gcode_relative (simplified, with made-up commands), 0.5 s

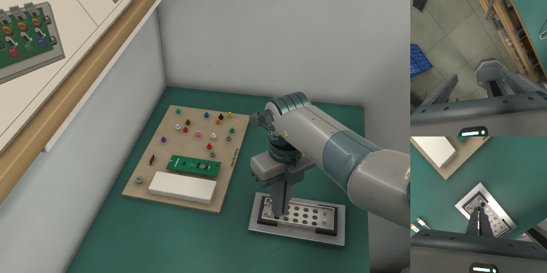R 369 -497 38, -1 0 -100, -92 39 1, 5. L 414 157 324, 0 0 -100, 0 -100 0, 128. Base. Camera 921 -188 785, -55 -52 -65, -65 76 -5

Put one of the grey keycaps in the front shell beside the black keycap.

T1 G91 G1 X-0.5 Y0.0 Z-1.6 A-0.1 B0.0 C-0.2 S0.0
